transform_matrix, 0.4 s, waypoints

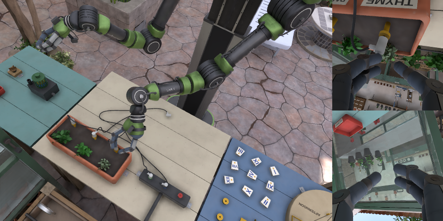R 610 -578 342, 83 -33 -45, 43 89 15, 20, tips 0 -19 145, 12 18 146, -12 18 146. L 738 -97 157, 68 -21 -70, 14 98 -16, 19, tips 0 18 145, 12 -17 146, -12 -17 147. Base. Camera 1002 154 1006, -53 -18 -83, -51 85 14
right matrix: -0.349 0.434 0.831 0.610 0.315 0.889 -0.332 -0.578 -0.883 0.145 -0.447 0.342; gripper: 0.020; thumb: 0.000 -0.019 0.145; index: 0.012 0.018 0.146; middle: -0.012 0.018 0.146
left matrix: -0.722 0.143 0.677 0.738 -0.007 0.977 -0.214 -0.097 -0.692 -0.159 -0.704 0.157; gripper: 0.019; thumb: 0.000 0.018 0.145; index: 0.012 -0.017 0.146; middle: -0.012 -0.017 0.147
base: 0.000 0.000 0.000

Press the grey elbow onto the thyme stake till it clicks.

right matrix: -0.350 0.434 0.830 0.610 0.315 0.889 -0.332 -0.578 -0.882 0.145 -0.448 0.342; thumb: 0.000 -0.020 0.145; middle: -0.012 0.018 0.147
left matrix: -0.726 0.142 0.673 0.734 -0.004 0.977 -0.211 -0.094 -0.687 -0.156 -0.709 0.130; gripper: 0.020; thumb: 0.000 0.019 0.145; index: 0.012 -0.018 0.147; middle: -0.012 -0.018 0.147
